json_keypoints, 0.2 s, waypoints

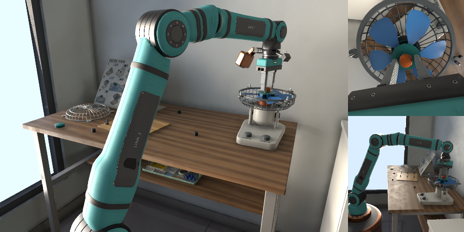R 639 -526 205, 0 0 -100, -70 72 0, 38. Base. Camera -497 -293 441, 94 14 -32, 14 -99 0
{"arm": {"points": [638.7, -525.9, 325.4, 659.1, -547.1, 205.6, 618.8, -505.8, 205.3]}, "base": [0.0, 0.0, 0.000]}

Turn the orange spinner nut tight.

{"arm": {"points": [638.6, -527.5, 325.8, 666.9, -531.4, 205.7, 610.0, -522.2, 205.9]}, "base": [0.1, 0.1, 0.000]}
